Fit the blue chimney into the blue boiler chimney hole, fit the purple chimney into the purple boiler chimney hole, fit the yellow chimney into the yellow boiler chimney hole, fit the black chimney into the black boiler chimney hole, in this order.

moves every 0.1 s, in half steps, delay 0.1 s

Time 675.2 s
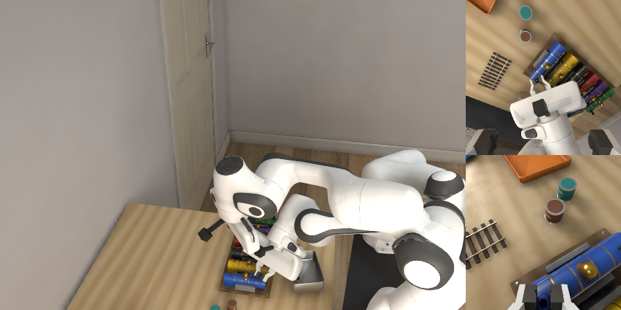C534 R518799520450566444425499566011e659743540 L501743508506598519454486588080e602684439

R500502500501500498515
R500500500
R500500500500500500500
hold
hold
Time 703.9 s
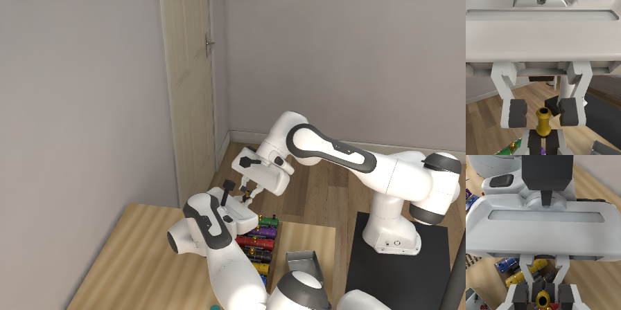C534 R508741554445566449432500573025e648730543 L510746556576498566566501424004e527720419

hold
R500500500
Re497508497
hold
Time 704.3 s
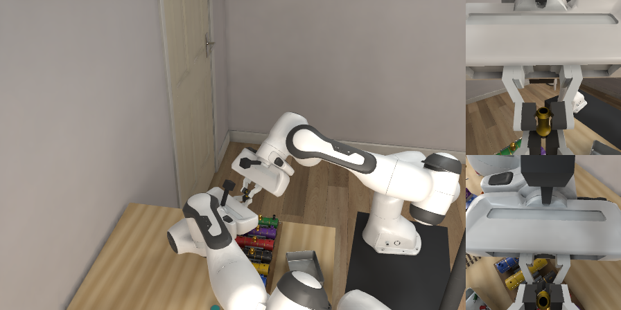C534 R508742554445566449432500573011e648730543 L510746556576498565566501424004e527720419

hold
L501500502500500500516
hold
hold
hold
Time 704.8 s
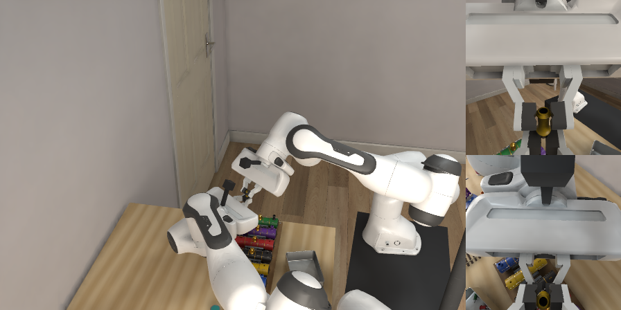C534 R508742554445566449432500573011e648731543 L510746556576498566566501424004e527720419

hold
hold
L499500498
R508492506 L492502494
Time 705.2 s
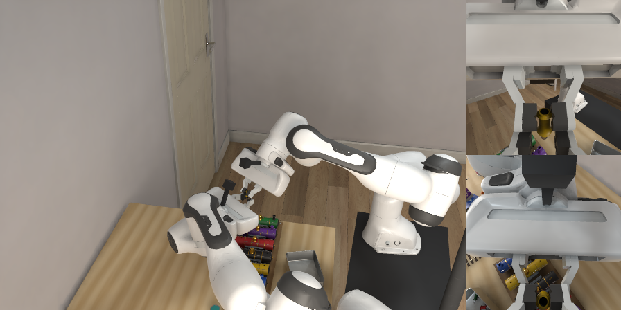C534 R508742553445566449432500573011e648731543 L510746556576498566566501424020e527720419

R515490508500496500500 L484502486
R520518496500484500500 L471502473
R522550483500474500500e505490505 L464504460
R522568475500470500500e501494504 L467504451
